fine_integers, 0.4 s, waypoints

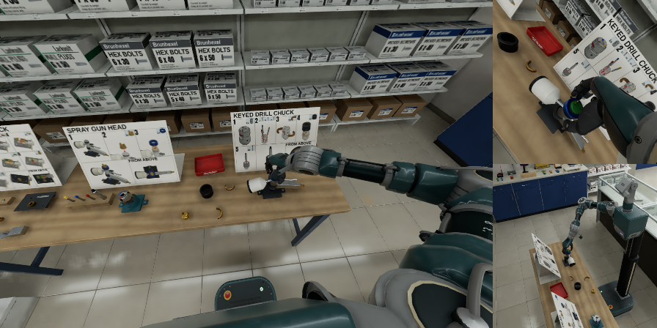R 485 -182 147, -1 1 -100, 94 35 -1, 54, tips 15 12 124, 24 81 125, 6 82 125, -10 40 66, -22 39 60. Base. Head -8 52. Camera 127 -16 709, 61 -8 -79, -14 -99 0
48531,-18225,14702,-17756,-25719,13,5444,1483,1212,12415,2368,8131,12533,647,8180,12494,-989,4011,6590,-2159,3878,5973,0,0,0,-1401,9085

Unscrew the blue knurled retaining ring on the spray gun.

48812,-18316,14660,-26329,-17036,64,5432,1498,1146,12412,2364,8113,12532,648,8186,12489,-991,4088,6634,-2137,3872,5976,1,4,5,-1397,9085
